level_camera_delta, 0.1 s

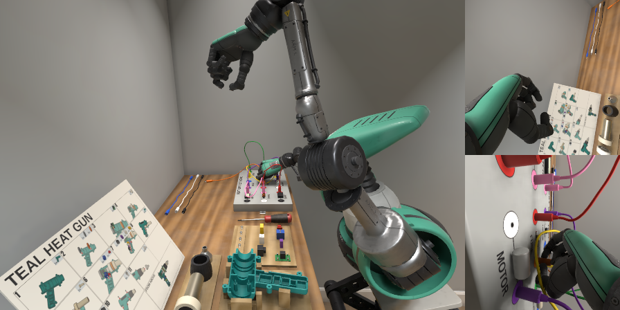R 125 491 1282, -34 68 65, -91 -7 -40, 1, tips 16 36 105, 19 60 108, 7 44 68, -10 42 60, -22 40 56. L -20 29 635, -35 92 -17, 66 12 -74, 13, tips 17 -27 107, 17 -66 107, 6 -44 75, -10 -40 66, -21 -39 59. Base. Camera 536, -1 27 96, 100 5 0

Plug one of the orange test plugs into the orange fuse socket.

R501495498500500500513t502491502i499507500m500499504r500499504l500500502 L500499501500500500499t500500500i500500500m499500500r500500500l500500500 B500500500
